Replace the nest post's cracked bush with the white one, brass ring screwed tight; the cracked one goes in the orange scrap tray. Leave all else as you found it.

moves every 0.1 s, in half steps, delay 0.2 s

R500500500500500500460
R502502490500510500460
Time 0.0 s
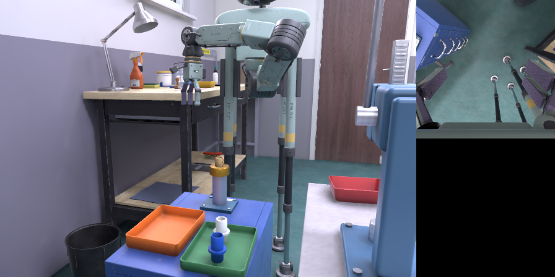C512 R487526540496600492466506594120e561474490

R507504474500526498460
R514510446500550496461
R521514419498576492500
R525518399498596492500
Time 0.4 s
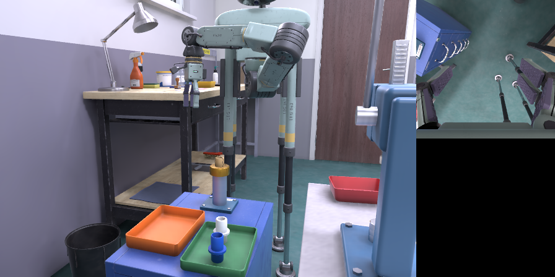C512 R488527537496600492478507597103e562477489

R526518393498602492500
R525518395498600492500
R525518397498598492500
R525518401498596494500e548532510
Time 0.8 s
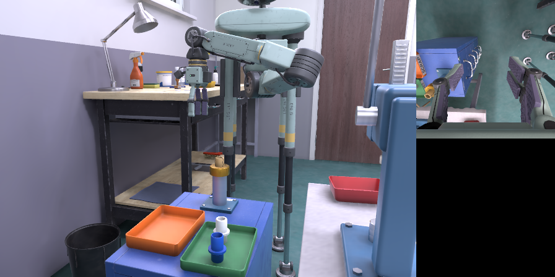C512 R494531513497600495552506585075e575499486

R525516401498596494500e550508514
R525514401498596496500e548492516
R525516399500598496500e538492513
R525516397500598496500e530488511
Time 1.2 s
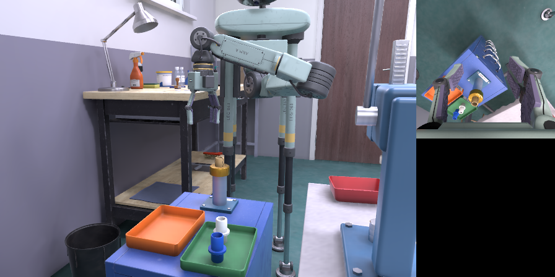C512 R498534496498600497592503540075e583503488

R523518399500596496500e518500507
R523518399500596498500e512486506
R523526401500594498500e512466508
R523534405498592500500e510476506
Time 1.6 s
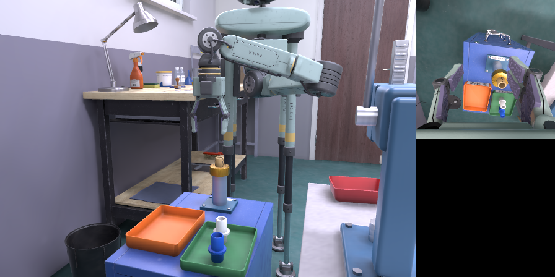C512 R504538474499600500596500471075e589503490

R518542427498570500500e502506500
R509542458498538500500e500518498
R503530484498516500500
R500514496
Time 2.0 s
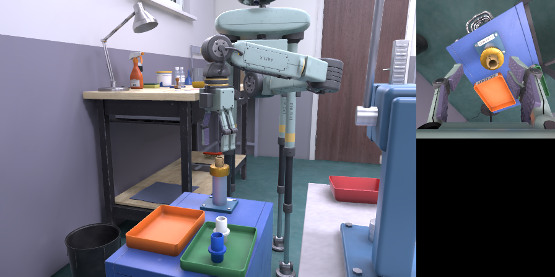C512 R508546457500600501564501423075e591501490

hold
hold
R500502500500500500487
R502512498
R504524498
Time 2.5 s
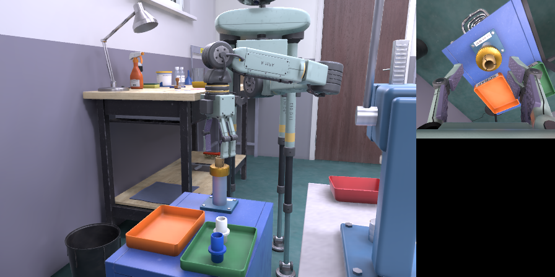C512 R509548456500600500562500422075e591502490

R506542496500502500500
R508554496500504500500
R504548498
R502534500
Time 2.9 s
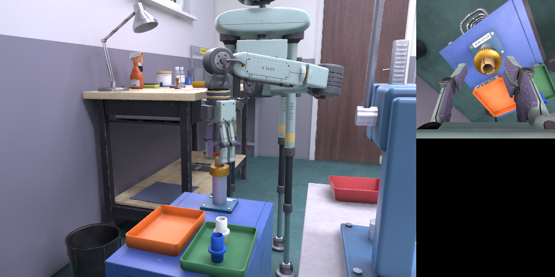C512 R509553456500600500562500421062e592505491

R500516500
hold
hold
R500500500500498500460
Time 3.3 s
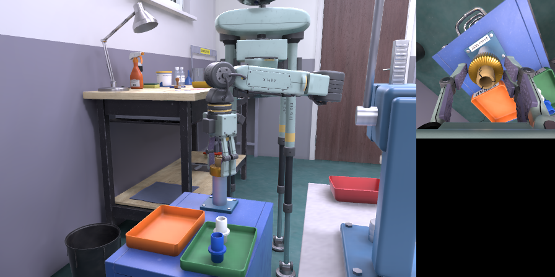C512 R510561455500600500561500421062e593508491

R500500500500494500460
R500500500500482500460
R500500500500464500460
R500500500500432500460
R500500500500402500490
